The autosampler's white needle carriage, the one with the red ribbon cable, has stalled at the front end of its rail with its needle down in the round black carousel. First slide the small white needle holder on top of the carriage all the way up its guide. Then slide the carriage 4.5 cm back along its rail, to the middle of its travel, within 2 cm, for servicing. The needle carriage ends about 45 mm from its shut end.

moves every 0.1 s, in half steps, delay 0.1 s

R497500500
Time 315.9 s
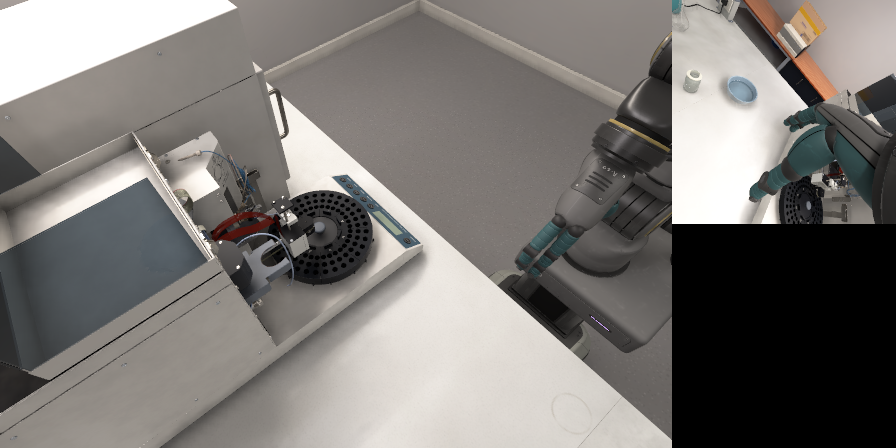C555 R559601310500600500420500440080t513490603i518589604m503590605e637588366

R487502510497506500500
R469508524492514501500
R445516546484528501500
R419524567477540500500
R396530584469552501500
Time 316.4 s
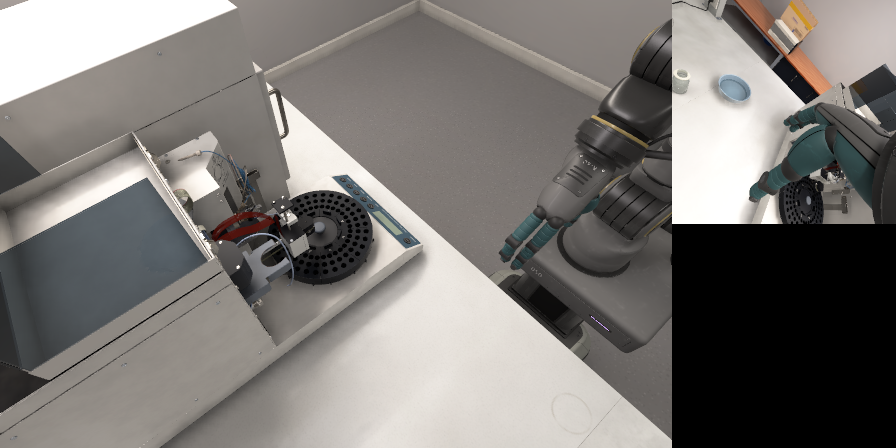C555 R551603316499600492412495452080t513490603i518589604m503590605e638588366

R377538600463562502500
R364544610460570503500
R356548617458574503500
R352552616456576502500
R350554615456576502500
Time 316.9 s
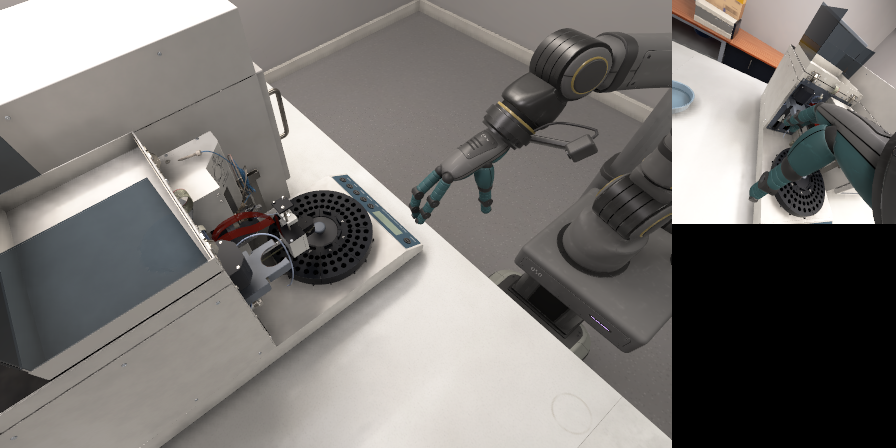C555 R524611336489594468401488498080t513490603i518589604m503590605e632588364

R351556610458576503500
R353556607458576503500
R358558598460572503500
R365558588462568504500
R373560575465562503500
